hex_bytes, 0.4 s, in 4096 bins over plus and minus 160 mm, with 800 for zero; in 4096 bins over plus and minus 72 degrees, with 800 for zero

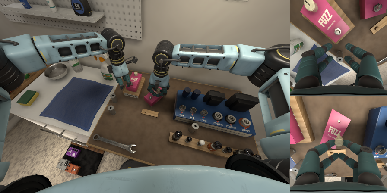R 63 448 331, 0 100 -1, 95 0 -32, 15, tips 19 -15 131, 19 17 131, -19 7 128, -19 -7 128. L -115 429 379, 0 100 0, 47 0 -88, 31, tips 19 24 131, 19 -23 131, -19 -24 131, -19 24 131. Base. Camera 550, 0 83 56, 100 0 0

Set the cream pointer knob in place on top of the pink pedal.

92576B85D7F5801A40FD98007BF8148008628258008548278007B1820800800800800800800BA0800800800800800800800800800800800800800800800
